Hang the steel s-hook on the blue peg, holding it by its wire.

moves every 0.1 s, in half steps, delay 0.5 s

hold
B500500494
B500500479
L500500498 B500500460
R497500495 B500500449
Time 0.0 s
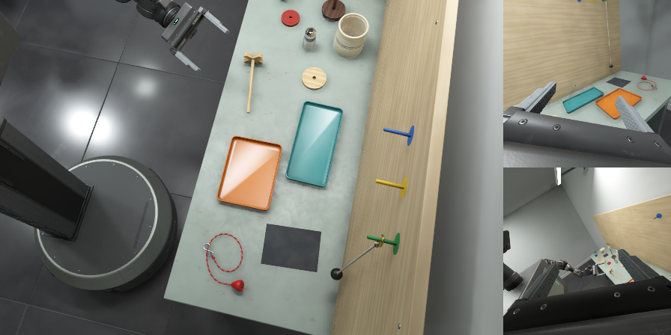C570 R408623282550507587582529451110e345670195 L470750417573507432436542436110e392697494

B500500449
B500500458
B500500476
hold
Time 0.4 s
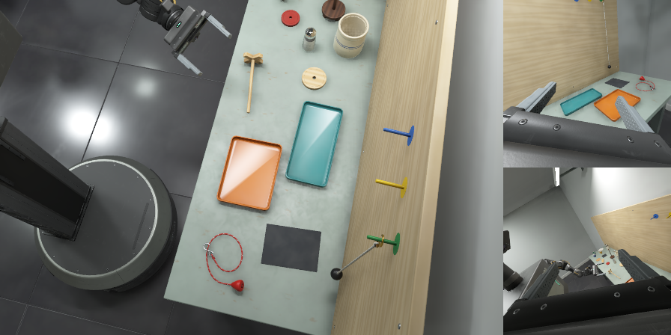C570 R404623279554507584579529446110e336670195 L474750409569507428433542439110e400697491

R505500507 L501502506
hold
hold
L498498498
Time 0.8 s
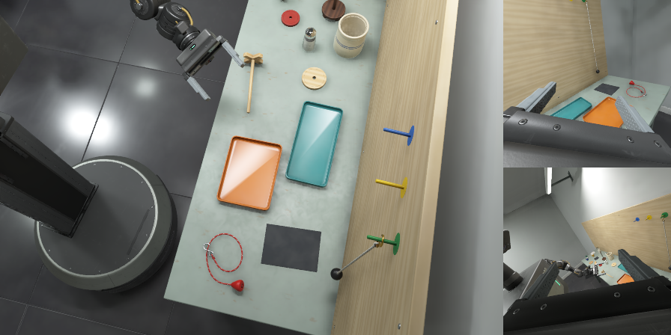C570 R394623270564507577572529437110e316670196 L479750392560507420426542448110e416697482

hold
hold
hold
L498504487502500502460
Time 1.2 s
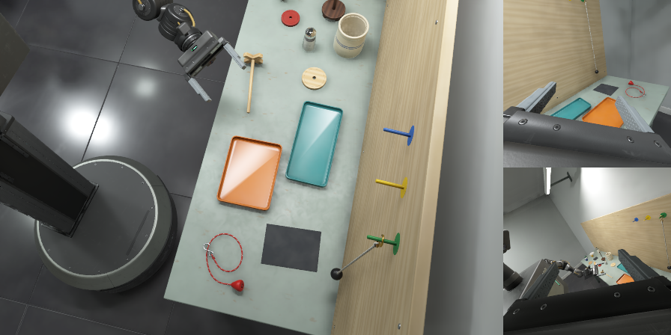C570 R394623271564507577572529437110e317670196 L479750393560507420426542448110e415697483

L494510468503502507460
L488518438504502513460
L484526415504504519460
L481532400508504522465
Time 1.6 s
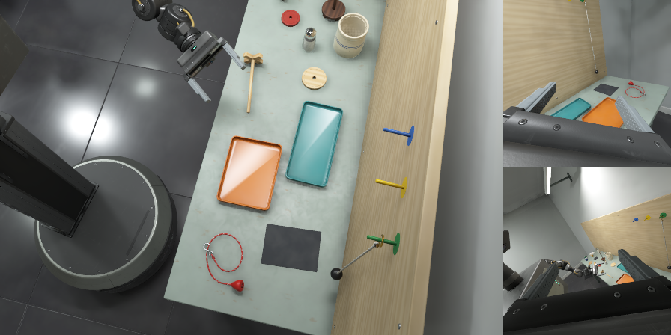C570 R394623271564507577572529437110e317670196 L479750393560507420426542448110e415697483

L480536396509504524500
L479538400509502524500
L479540398508502524500
L479542400508502522500
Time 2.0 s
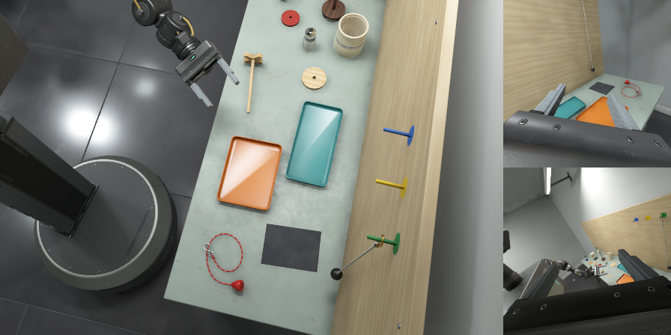C570 R394623271564507577572529437110e317670196 L477753382558514420422537450063e417701479

L481544398510502522500
L481548400512500523500
L480548402510500522500
L480554404510500522500
